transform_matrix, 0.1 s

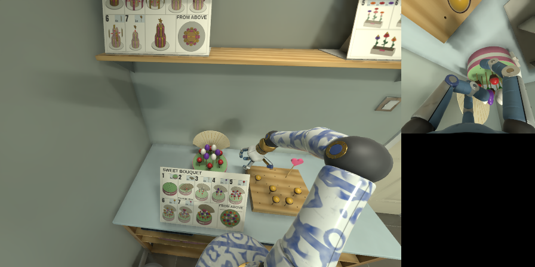R 588 -30 977, 26 26 -93, -32 93 18, 48, tips 0 28 103, 29 17 147, -29 17 147. Base. Camera 25 162 1629, 76 10 -64, 12 -99 0
matrix: -0.912 -0.321 0.256 0.588 -0.254 0.930 0.264 -0.030 -0.323 0.176 -0.930 0.977; gripper: 0.048; thumb: 0.000 0.028 0.103; index: 0.029 0.017 0.147; middle: -0.029 0.017 0.147
base: 0.000 0.000 0.000

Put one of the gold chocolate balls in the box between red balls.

matrix: -0.934 -0.229 0.273 0.560 -0.171 0.960 0.222 -0.075 -0.313 0.161 -0.936 0.970; thumb: 0.000 0.029 0.103; index: 0.030 0.017 0.147
